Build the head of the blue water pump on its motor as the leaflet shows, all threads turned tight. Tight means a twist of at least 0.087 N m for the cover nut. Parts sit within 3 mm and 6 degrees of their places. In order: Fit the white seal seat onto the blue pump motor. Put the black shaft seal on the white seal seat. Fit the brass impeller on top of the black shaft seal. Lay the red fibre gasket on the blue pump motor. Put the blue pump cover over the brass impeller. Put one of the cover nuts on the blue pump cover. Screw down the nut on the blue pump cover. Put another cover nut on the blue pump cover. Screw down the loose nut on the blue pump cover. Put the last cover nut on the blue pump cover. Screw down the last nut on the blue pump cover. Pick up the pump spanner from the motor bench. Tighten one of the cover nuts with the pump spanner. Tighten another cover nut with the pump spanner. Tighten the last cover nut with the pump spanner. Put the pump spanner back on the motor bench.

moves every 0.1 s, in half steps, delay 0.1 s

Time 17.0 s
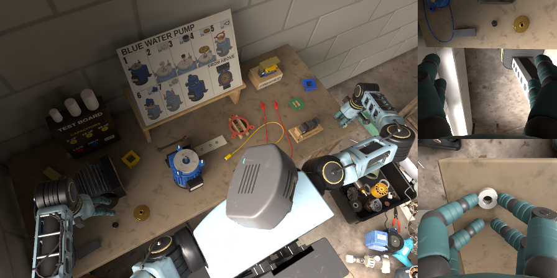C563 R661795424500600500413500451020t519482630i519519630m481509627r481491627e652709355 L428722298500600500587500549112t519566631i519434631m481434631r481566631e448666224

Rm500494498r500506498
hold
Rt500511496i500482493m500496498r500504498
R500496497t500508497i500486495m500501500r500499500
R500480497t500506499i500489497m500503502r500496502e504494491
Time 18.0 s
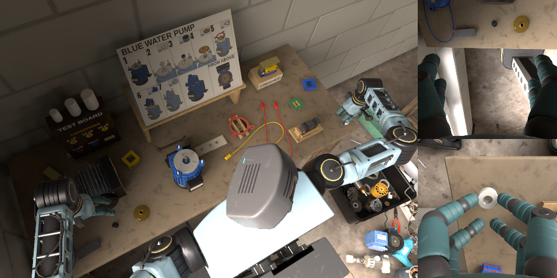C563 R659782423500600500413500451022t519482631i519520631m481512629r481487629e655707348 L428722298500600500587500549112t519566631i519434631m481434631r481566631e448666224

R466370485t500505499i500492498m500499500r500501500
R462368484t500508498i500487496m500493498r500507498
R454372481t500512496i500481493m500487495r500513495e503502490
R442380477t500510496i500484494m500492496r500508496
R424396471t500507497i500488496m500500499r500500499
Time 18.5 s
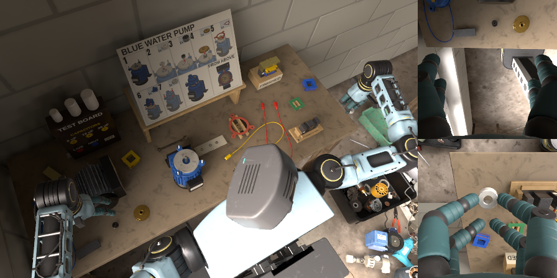C563 R652757421500600501413500451020t519483631i519519631m481508628r481491628e657706344 L428722298500600500587500549112t519566631i519434631m481434631r481566631e448666224

R409412465t500505498i500491497m500505502r500495502
R391438459t500504499i500493498m500506503r500494503
R382460455t500504499r500495502
R374480451t500505498i500491497m500501500r500499500e496502512
R371492452t500505499i500492498e493500522
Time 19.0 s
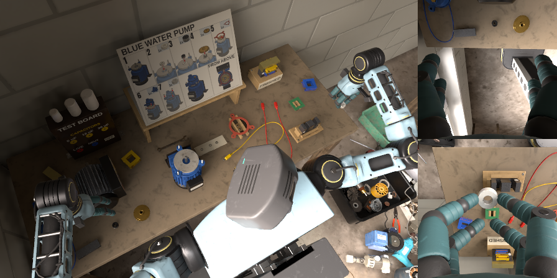C563 R632740413501600501413501451021t519482631i519519631m481512629r481488629e657706344 L428722298500600500587500549112t519566631i519434631m481434631r481566631e448666224

R369498452e490498530
R370500451t500508498i500487496m500496499r500504499e487492538
R370500451r500505498e483488547
R370500451t500507497i500489496m500498499r500502499
R371500452t500505498i500492497m500503501r500497501
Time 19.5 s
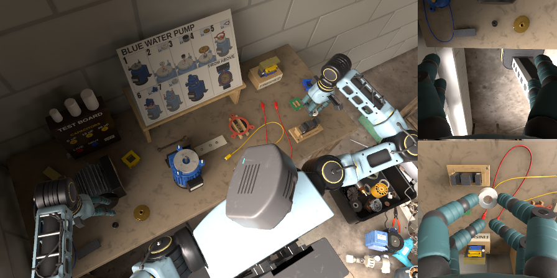C563 R604738403501600501413501451021t519482631i519519631m481509628r481491628e655705350 L428722298500600500587500549112t519566631i519434631m481434631r481566631e448666224

R371500452t500504499i500494498m500505502r500495502
R371500449t500503499i500494498m500505502r500494502
R371500449t500505498i500491497m500501500r500499500
R371500449i500490497m500499499r500501499
R371500449t500508498i500487496m500495498r500506498
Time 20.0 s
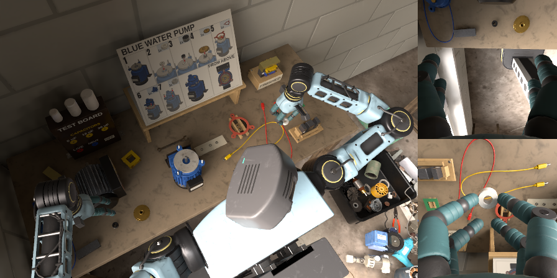C563 R576739393501600501413501451021t519482631i519520631m481513629r481487629e646699367 L428722298500600500587500549112t519566631i519434631m481434631r481566631e448666224

R371500449t500511496i500481493m500490496r500511496e400462585
R371500449t500513496i500480492m500489496r500511496
R371500449t500511496i500482493m500495498r500505498
R373500450499500502500t500508497i500487495m500501500r500499500
R371500449t500506498i500490496m500503501r500496501
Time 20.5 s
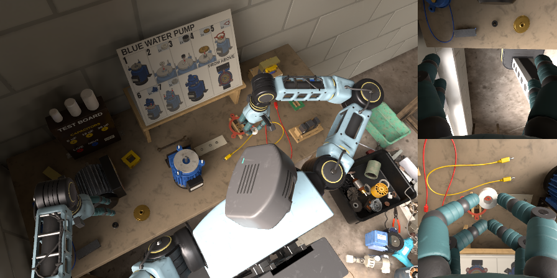C563 R548739383501600501413501451020t519483631i519519631m481506627r481494627e623692385 L428723298500600500587500549112t519566631i519434631m481434631r481566631e448666224

R373500450t500504499i500492498m500505502r500494502
R371500449t500503499i500493498m500505502r500494502e360476521
R373500450t500505499i500491497m500502501r500498501
R373500450t500506498i500488496m500499499r500502499
R373500450t500509497i500485495m500495498r500506498
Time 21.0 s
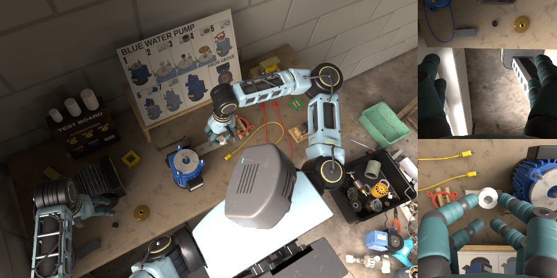C563 R519739373501600500413501451021t519482631i519520631m481511629r481488629e593686393 L428723298500600500587500549112t519566631i519434631m481434631r481566631e448666224

R375500450i500486495
R383504453r500503499e381494466
R415520464t500507498i500488496m500501500r500499500
R451534479t500506498i500490497m500503501r500497501
R482530491t500505499i500492498m500504502r500496502
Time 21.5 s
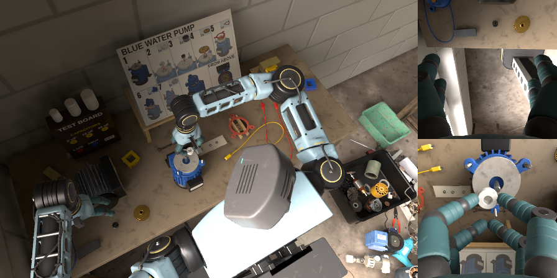C563 R493740363501600500413501451020t519483631i519519631m481507627r481492627e565685388 L427723298500600500587500549112t519566631i519434631m481434631r481566631e448666224

Rt500504499m500504502r500496502
Rt500505499m500502501r500498501
Rt500505499i500492498r500498501
Rt500504499i500494498m500502500r500498500
R504502498t500503499i500495499m500504501r500496501
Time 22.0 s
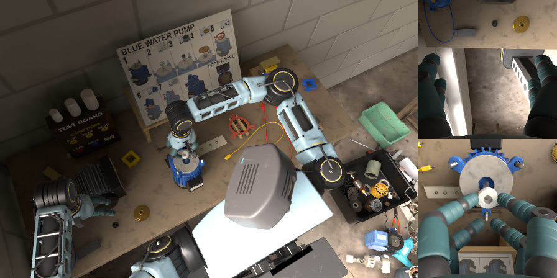C563 R491744362500600500413500451021t519482631i519519631m481511629r481488629e563687387 L428723298500600500587500549112t519566631i519434631m481434631r481566631e448666224

R506508499t500502499i500496499m500504501r500496501
R510516500
R507518500t500505498i500491497m500497499r500503499
R506520499t500509497i500486495m500492497r500509497
R503522500t500513495i500480492m500486494r500514494
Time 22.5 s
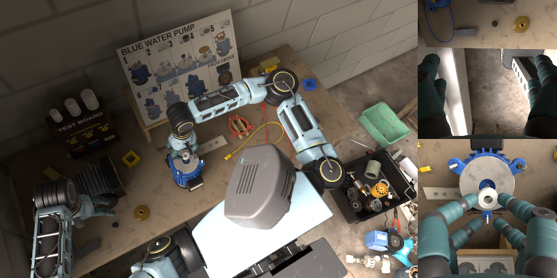C563 R491746362500600500413500451022t519482631i519520631m481515630r481485630e564688388 L428723298500600500587500549112t519566631i519434631m481434631r481566631e448666224

R503528500m500488495r500512495
R503532500t500511496i500482493m500494498r500505498
R503532500t500509497i500485495m500499500r500501500
R503528500t500508498i500487496m500501501r500499501
R503522500t500506498i500489496m500503501r500497501
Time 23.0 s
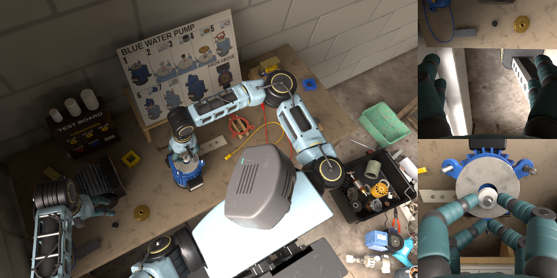C563 R491752362500600500413500451020t519483630i519519631m481506627r481493627e563691388 L428723298500600500587500549112t519566631i519434631m481434631r481566631e448666224

R503514500t500505499i500491498m500504502r500496502
Rt500504499i500493498m500505502r500495502
hold
Ri500494498
Rt500505499i500493498m500501500r500499500
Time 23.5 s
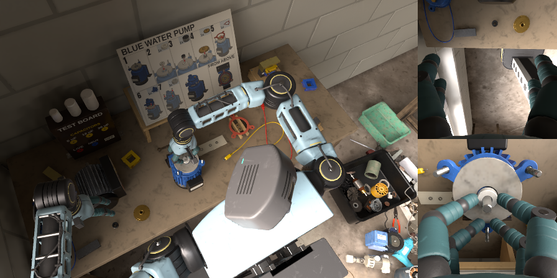C563 R491755362500600500413500451021t519482631i519519631m481512629r481488629e563692388 L428723298500600500587500549112t519566631i519434631m481434631r481566631e448666224

Rm500499499r500501499 L503500500t500494500i500506500m500506500r500494500
Rt500501500i500498500m500499500r500501500 L504512501500496500500t500488500i500512500m500512500r500488500
Rt500499500i500501500m500501500r500499500 L506530505500490500500t500488500i500512500m500512500r500488500
Rt500496500i500503500m500504500r500496500 L510558507500482500500t500489500i500511500m500511500r500489500
Rt500494500i500505500m500506500r500494500 L512582511500474500500t500489500i500511500m500511500r500489500
Rt500492500i500508500m500510501r500490501 L513602512500468500500t500489500i500511500m500511500r500489500
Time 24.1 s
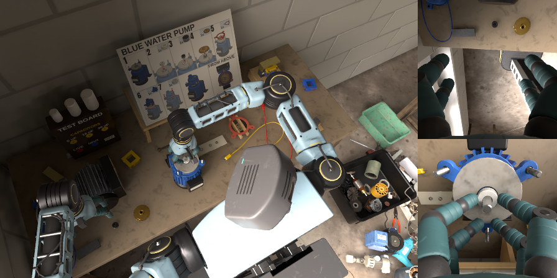C563 R491755362500600500413500451022t519481630i519520630m481513629r481487629e563693388 L428728298500600500585500553090t519552631i519447631m481447631r481553631e448666225

R503500500t500492501i500509501m500509502r500491502 L515612514502464501500t500489500i500511500m500511500r500489500
R503484500t500492501i500509501m500507501 L516616515502462501500t500489500i500511500m500511500r500489500
R504464501t500494501i500507501m500505501r500495501 L518618516502462501500t500489500i500511500m500511500r500489500
R513446502t500500501i500500501 L515618516502462501500t500488500i500511500m500511500r500489500
R527442507t500503500i500497500e526470505 L515620516502462501500t500495500i500511500m500511500r500489500
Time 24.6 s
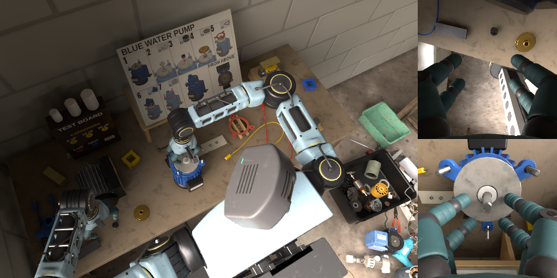C563 R491752362500600500413500451041t519471631i519529631m481523630r481477631e563692388 L430752302501600499568500574056t519535631i519463631m481463631r481537632e440667232

R560458520i500496500e558476516 L515618516502462501500t500495500i500505500m500505500r500495500
R594476535t500502500e589486524 L515616516502464501500t500499499
R619490544e617498527 L514604515502466501500t500489497i500514496m500514496r500486496
R629496548e627504520 L512588511500470503500t500499499i500502499m500502499r500497499
R631498548e633508509 L506562505500478503500t500491498i500515496m500515496r500485496e485592494
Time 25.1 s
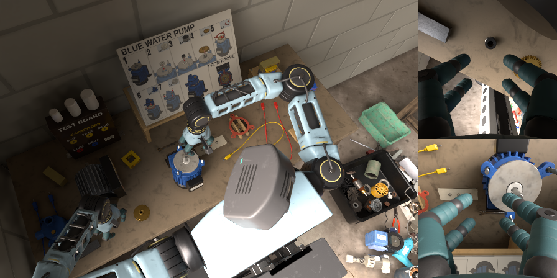C563 R505744367499600500413500451035t519474631i519526631m481525631r481475631e578687392 L433778305501600500545500589035t519525630i519474631m481474631r481526631e427683240

R630498547e636512499 L505540504500486503500t500504501i500496501m500496501r500504501e496580485
R630496547e636514484 L505518504502494501500e497554488
R630496547 L505506504i500493502m500493502
R631498548 Lt500502501
R631498548
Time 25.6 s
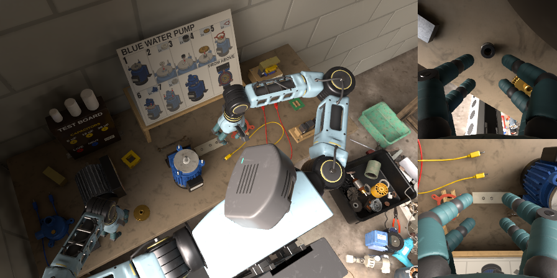C563 R533744378499600500413499451035t519475631i519526631m481525631r481475631e609690391 L434787306501600500535500594034t519525631i519475631m481475631r481525631e425698239

R629498548
R625498546 L501500498
R613498539
R597498534
R569498524
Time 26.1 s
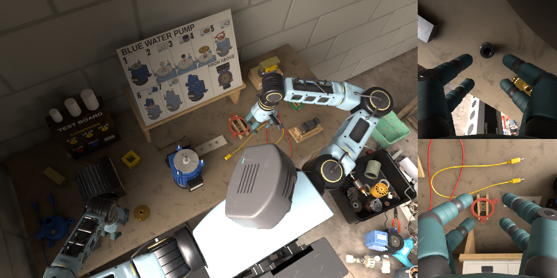C563 R560743388499600500413499451035t519475631i519526631m481525631r481475631e636696377 L434787307500600500535500594036t519526631i519474631m481474631r481526631e425698239

R544500515
hold
R509500502
hold
hold
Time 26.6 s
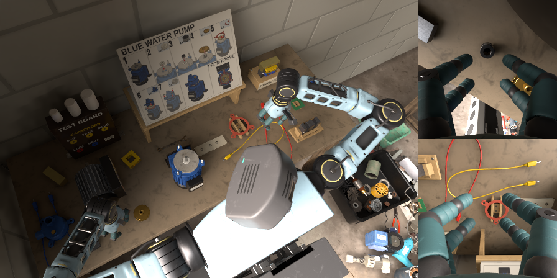C563 R569743392500600500413500451035t519475631i519526631m481525631r481475631e642699371 L434787307500600500535500594036t519526631i519474631m481474631r481526631e425698239

hold
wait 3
Le501512496
hold
Re500500503 Le502518494
hold
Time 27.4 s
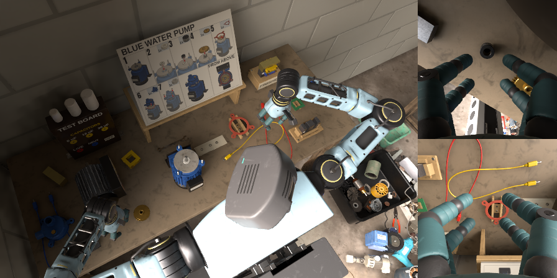C563 R569743392500600500413500451035t519475631i519526631m481525631r481475631e642699371 L434787307500600500535500594036t519526631i519474631m481474631r481526631e426700238

hold
Re502500501 Le502512497
L501504498
L501514498
L501524498499500502500
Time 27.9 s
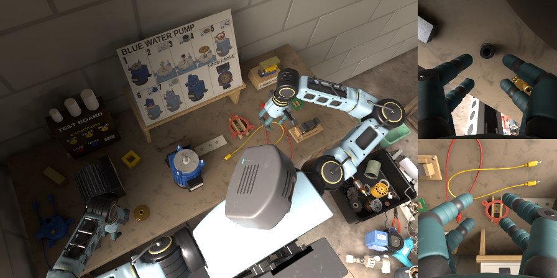C563 R569743392500600500413500451035t519475631i519526631m481525631r481475631e642699371 L434788307500600500535500594036t519526631i519474631m481474631r481526631e426701237

L501530498
L501530498
L500526497
L501520498
hold
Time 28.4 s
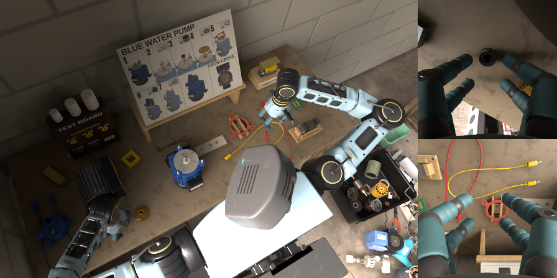C563 R569743392500600500413500451035t519475631i519526631m481525631r481475631e642699371 L434794307500600500535501594036t519526631i519474631m481474631r481526631e425705239

hold
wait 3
Lt500488500i500511500m500511500r500489500
Lt500490497i500515496m500515496r500486496
Lt500476490i500535483m500535483r500466484
Lt500467479i500547464m500546464r500454465
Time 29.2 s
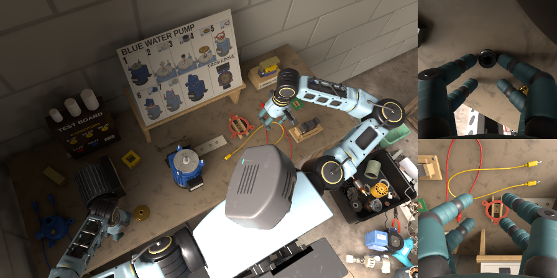C563 R569743392500600500413500451035t519475631i519526631m481525631r481475631e642699371 L434795307500600500535500594020t519518631i519482631m481482631r481518630e425705239

Lt500465477i500547460m500540465r500460465
Lt500467479m500534470r500465470
hold
Lm500534469
Lr500466469
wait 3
L501494498
L501480498e504494495
L498458496500504500500
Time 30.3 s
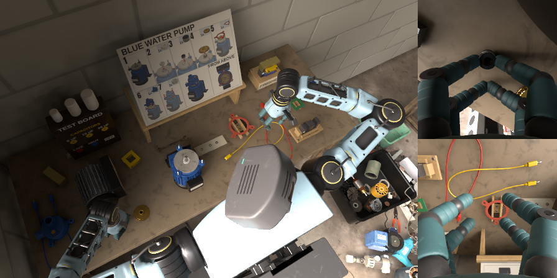C563 R569743392500600500413500451035t519475631i519526631m481525631r481475631e642699371 L434795307500600500535500594014t519515628i519485629m481496625r481505625e425705239

L492430491500512500500
L486406485500522500500e520462460
L481390478500530500500e529478447
Re502498501 L478380476500534500500e537512440
L477376478498536499500e531520451
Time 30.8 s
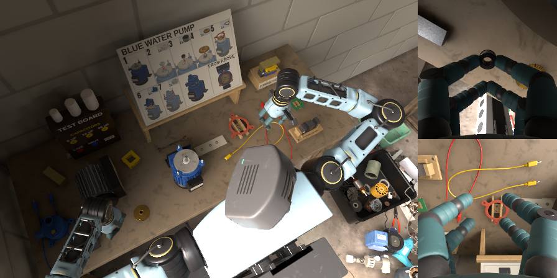C563 R569743392500600500413500451035t519475631i519526631m481525631r481475631e642699371 L432779305499600500545501589014t519515628i519485629m481496625r481505625e429699232

L480374480498538499500e525516466
L485372484498542499500
L496376495498544499500
L522386514498550499500
L548406533498552499500
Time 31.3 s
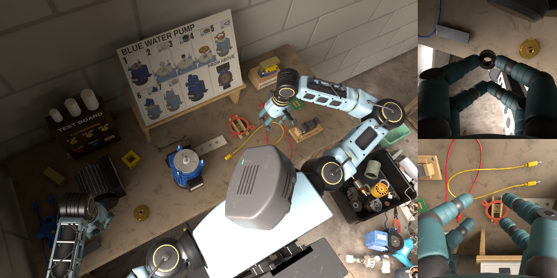C563 R569743392500600500413500451035t519475631i519526631m481525631r481475631e642699371 L428752301499600500569500572014t519515628i519485629m481496625r481505625e434701225

L572436554498552499500
L587462567498546499500
L597484574498542499500t500468480i500547459
L600494577500540500500
L603500576501538498500e464488625
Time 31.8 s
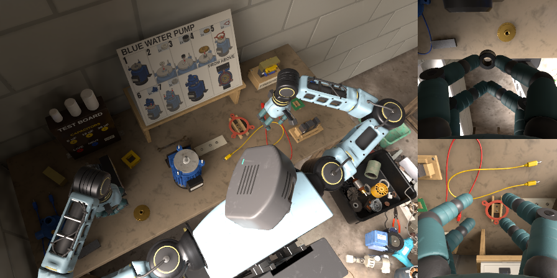C563 R569743392500600500413500451035t519475631i519526631m481525631r481475631e642699371 L442738312499600499590501543014t519515628i519485629m481496625r481505625e425700240

L602500578501538498500e473488637
L600500577501536498500e485488641
L600500577501536498500e499492646
L602502578501536498500e513490647
L602502578501538498500
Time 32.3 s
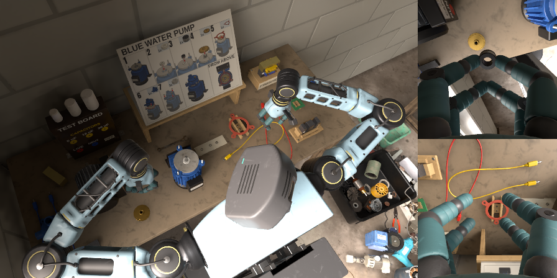C563 R569743392500600500413500451035t519475631i519526631m481525631r481475631e642698371 L463738329499600499599501516014t519515628i519485629m481496625r481505625e419698270

L600500579501538498500
L600500579501538498500
L599502578501536498500
L589508568501534498500
L560524547503528500500
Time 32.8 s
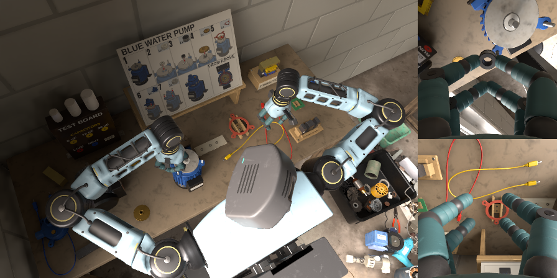C563 R569743392500600500413500451035t519475631i519526631m481525631r481475631e642699371 L485738347499600498599501488014t519515628i519485629m481496625r481505625e427697300

L532534524504522498500
L511528506
hold
L500504497
hold
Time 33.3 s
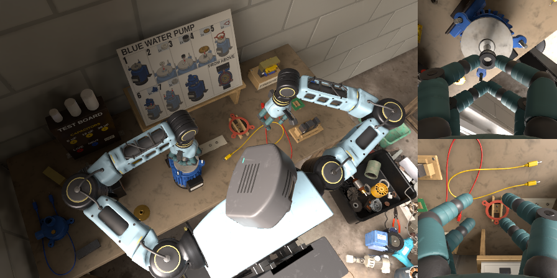C563 R569743392500600500413500451035t519475631i519526631m481525631r481475631e642699371 L493743353500600500596500473014t519515628i519485629m481496625r481505625e432699308

hold
L498508499
L495518496
L495522496
L498522496
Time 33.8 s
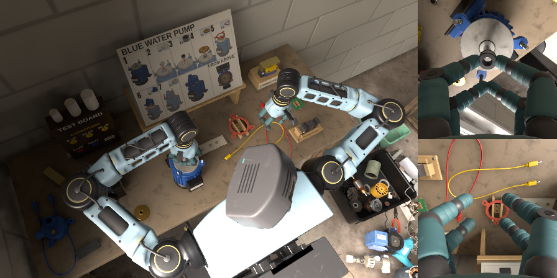C563 R570743392500600500413500451035t519475631i519526631m481525631r481475631e642699371 L493745354500600500596500473014t519515628i519485629m481496625r481505625e432700308

L500524497
L500528497
L500530497
L498532499
L498532499t500468481i500547458
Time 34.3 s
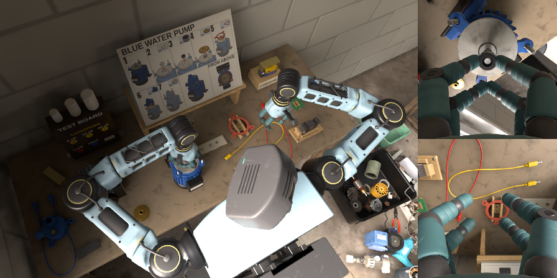C563 R570743392500600500413500451035t519475631i519526631m481525631r481475631e642699371 L492750353500600500596500473014t519515628i519485629m481496625r481505625e431702308

L498530499
L498528499
L498524499
R498498499 L498520499
hold
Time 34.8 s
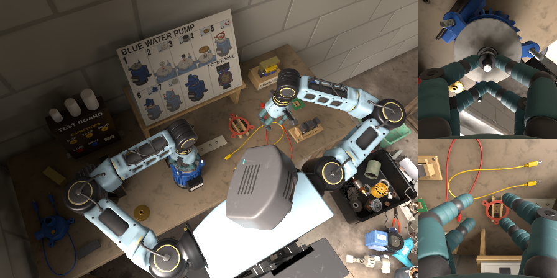C563 R570743392500600500413500451035t519475631i519526631m481525631r481475631e642699371 L492754353500600501596500473014t518515628i519485629m481496625r481505625e431704307

hold
hold
Lt500483493i500529484m500520487r500480487
Lt500499500i500500501m500499500r500499500
Lt500502500i500498500m500498500r500502500
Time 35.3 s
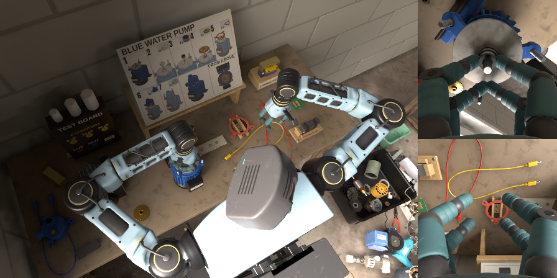C563 R570743392500600500413500451035t519475631i519526631m481525631r481475631e642698371 L492755353500600501596500473014t518515628i519485629m481495625r481505625e431705307

Lt500503500i500496500m500497500r500504500
Lt500504500i500495500m500497500r500504500
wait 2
Lt500504501i500495502
Li500494503
Lt500505502
Li500493503
Li500492503
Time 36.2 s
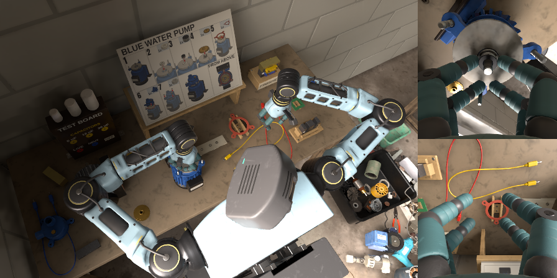C563 R570743392500600500413500451035t519475631i519526631m481525631r481475631e642698371 L492755353500600501596500473021t518519628i519483628m481490626r481510626e431705307

Lt500505502i500492503
Li500491503
L498494499
L500474497i500490503e500482503
L500456497e504474505
Re498492499 L500444497t500499500i500499500m500493502r500507502e502468504
Re499500502 L501452496t500499500i500502499m500489503r500511503
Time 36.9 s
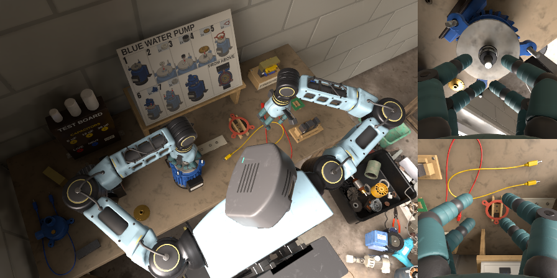C563 R569743392500600500413500451035t519475631i519526631m481525631r481475631e642698371 L492750354500600500596500473035t518524630i519473631m481490626r481510626e431702308

Lt500500501i500502500m500489504r500511504
L500488497t500501501i500501500m500491503r500509503
hold
Lt500501500m500496501
Lr500502501
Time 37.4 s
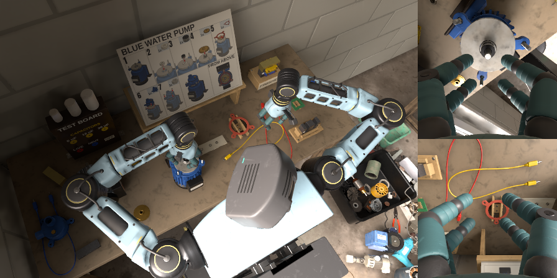C563 R569743392500600500413500451035t519475631i519526631m481525631r481475631e642698371 L492745354500600500596500473033t518524631i519475631m481477631r481523631e432699308

hold
hold
L499500494
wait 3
L483496482500502500500r500499500
L463490465t500491497i500514496m500514496r500485495
L436486442500504500500t500498500i500502500m500502500r500498500
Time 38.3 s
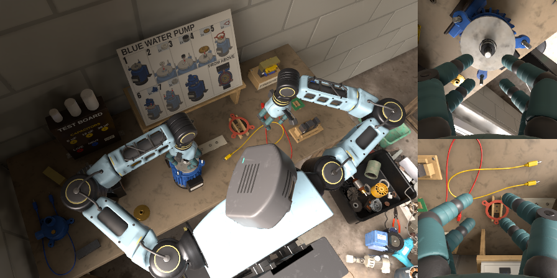C563 R569743392500600500413500451035t519475631i519526631m481525631r481475631e642698371 L492745353500600500596500473034t518525631i519475631m481475631r481525631e431699307

L419484425t500488497i500519494m500519494r500480493
L407498414500504500500t500503502i500496502m500495502r500505502
L406516412500504500500i500494502m500494502
L414548421499504502500t500506502
L424576431497506500500
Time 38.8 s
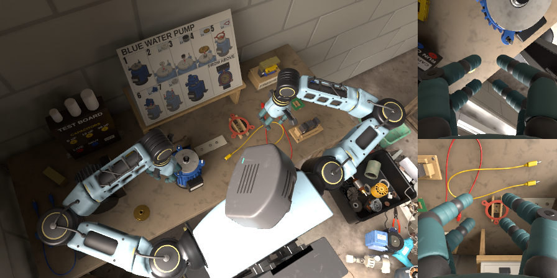C563 R569743392500600500413500451035t519475631i519526631m481525631r481475631e642698371 L475744338500600501596500470022t518520631i519482630m481482630r481517630e421701284

L435598440
L443608445499504502500r500501500
L447612448500504500500
L447612451502506501500
L450606453
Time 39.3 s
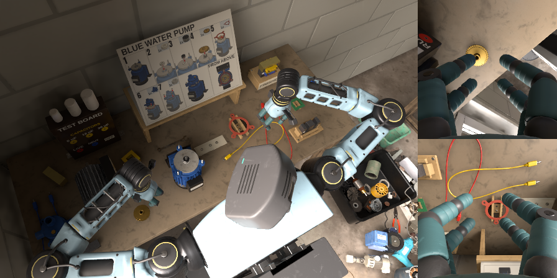C563 R569743392500600500413500451035t519475631i519526631m481525631r481475631e642698371 L460765325501600500594499467029t518522631i519478631m481478631r481522631e419707260

L455596457500504503500
L465574467
L478550476
L488526486
hold
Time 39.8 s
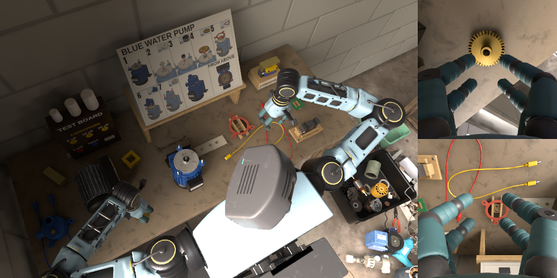C563 R569743392500600500413500451035t519475631i519526631m481525631r481475631e642698371 L451784316500600500594500465029t518522631i519478631m481478631r481522631e422709249

L500502497
hold
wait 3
L502498501
hold
hold
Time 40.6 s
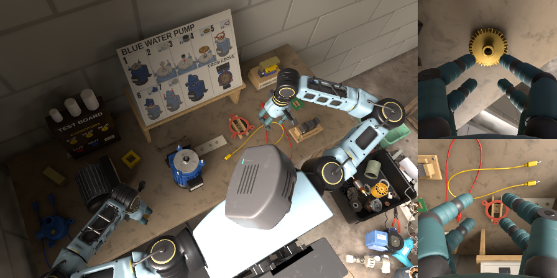C563 R569743392500600500413500451035t519475631i519526631m481525631r481475631e642698371 L450786316500600500594500465029t518522631i519478631m481478631r481522631e422709248

hold
L502512497
L502524497
L502532497
L501532498501500498500
L501528498
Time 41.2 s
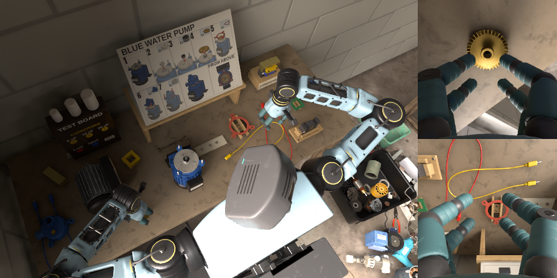C563 R569743392500600500413500451035t519475631i519526631m481525631r481475631e642698371 L451789316500600500594500465029t518522631i519478631m481478631r481522631e422710249

L501524498
L500516497
hold
hold
hold
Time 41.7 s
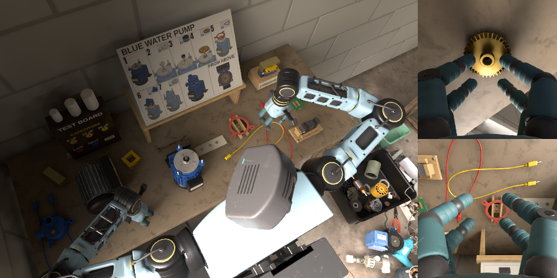C563 R569743392500600500413500451035t519475631i519526631m481525631r481475631e642698371 L451793316501600501594500465029t518522631i519478631m481478631r481522631e422711250

hold
Lt500495500i500505500m500505500r500495500
hold
Lt500495500m500505500r500495500
Lt500495500i500505500m500505500r500495500
L500504497t500495500i500505500
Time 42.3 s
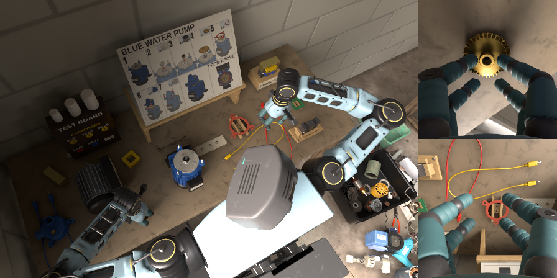C563 R569743392500600500413500451035t519475631i519526631m481525631r481475631e642698371 L451793316501600501594500465021t518519631i519481631m481483631r481517631e422711250

Lt500499500i500501500m500501500
Lt500497498i500506498m500505498r500494498
Lt500494497i500509496m500509496r500491496
Lt500494498i500509497m500508497
Lm500506498
L501492498t500495499i500508498
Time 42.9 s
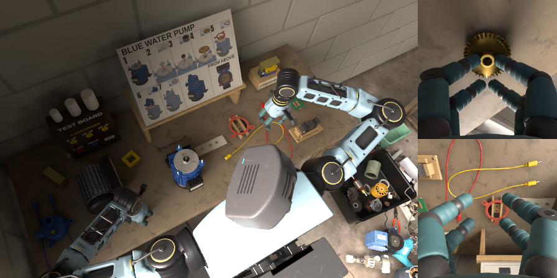C563 R569743392500600500413500451035t519475631i519526631m481525631r481475631e642698371 L451793316501600501594500465015t519515630i519484630m481492628r481508628e422711250

L501476498
L503448502r500498500
L508420506
L514396511t500497499i500505498m500503499r500497499
L518382513t500503502i500495503m500493503r500507503
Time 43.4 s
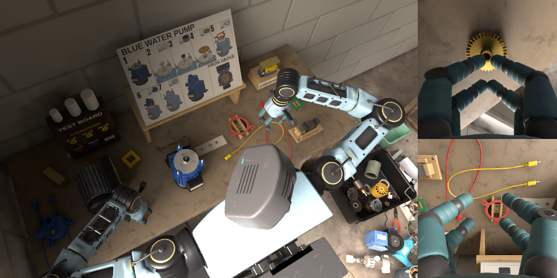C563 R569743392500600500413500451035t519475631i519526631m481525631r481475631e642698371 L451786317501600501594500465004t519511629i519491628m481493628r481507628e422709249

L521374515e492472517
L521372515
L525372521
L528384523
L522422517
